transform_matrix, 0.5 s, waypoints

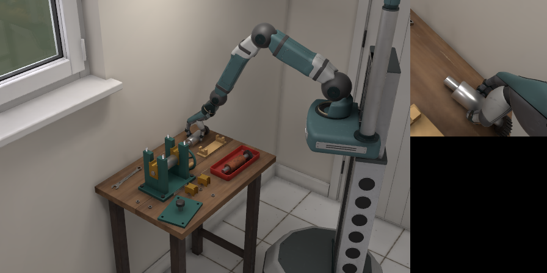R 636 -92 21, -6 12 -99, 94 -33 -9, 35, tips 15 23 124, 23 72 125, 6 72 125. Base. Camera 168 1896 1266, 18 -84 -52, -98 -21 0
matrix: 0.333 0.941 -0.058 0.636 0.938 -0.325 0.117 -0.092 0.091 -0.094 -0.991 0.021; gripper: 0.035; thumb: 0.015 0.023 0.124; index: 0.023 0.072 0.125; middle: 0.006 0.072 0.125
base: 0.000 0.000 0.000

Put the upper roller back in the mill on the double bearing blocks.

matrix: 0.332 0.941 -0.058 0.636 0.938 -0.324 0.119 -0.092 0.094 -0.094 -0.991 0.044; gripper: 0.020; thumb: 0.017 0.051 0.116; index: 0.022 0.055 0.121; middle: 0.006 0.057 0.120
